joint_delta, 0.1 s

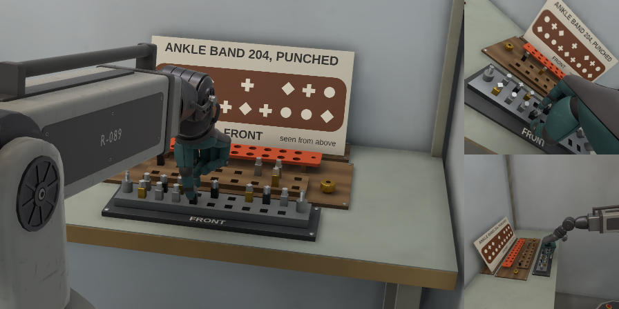R joints -14 79 31 6 -41 -9, 641 172 51, 2 1 -100, 94 33 2, 8, tips 15 28 121, 15 67 123, 6 36 86, -8 31 78, -18 32 70. Torso joints 696. Base. Camera -280 -465 604, 78 48 -41, 53 -84 3

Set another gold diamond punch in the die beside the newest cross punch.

R513534510510464483501t500501500i500500500m500500501r500500500l500500501
